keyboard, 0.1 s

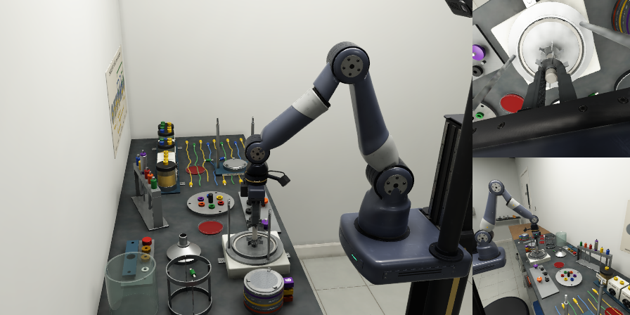R 60 714 1204, -1 100 0, 0 0 -100, 19. Base. Camera 1713, 0 39 92, 100 0 0

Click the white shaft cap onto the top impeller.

> z7
